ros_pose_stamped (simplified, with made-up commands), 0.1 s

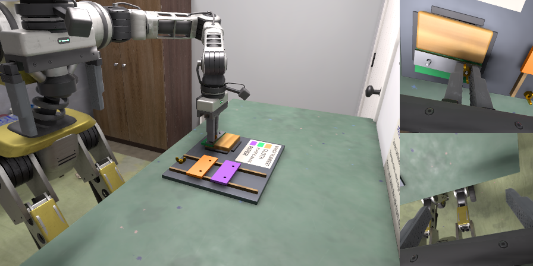R 346 -207 244, 0 0 -100, 0 -100 0, 110. L 383 217 45, 0 0 -100, 6 -100 0, 11. Base. Camera 723 -470 397, -44 80 -41, 87 49 0
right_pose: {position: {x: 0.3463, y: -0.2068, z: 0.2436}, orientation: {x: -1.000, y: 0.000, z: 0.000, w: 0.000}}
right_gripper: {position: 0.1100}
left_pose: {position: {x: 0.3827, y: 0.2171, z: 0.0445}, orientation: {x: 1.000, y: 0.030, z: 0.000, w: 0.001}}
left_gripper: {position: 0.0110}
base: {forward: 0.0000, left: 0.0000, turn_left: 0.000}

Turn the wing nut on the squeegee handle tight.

right_pose: {position: {x: 0.3465, y: -0.2067, z: 0.2436}, orientation: {x: -1.000, y: 0.000, z: 0.000, w: 0.000}}
left_pose: {position: {x: 0.3838, y: 0.2175, z: 0.0445}, orientation: {x: 1.000, y: -0.009, z: 0.000, w: 0.001}}
left_gripper: {position: 0.0000}
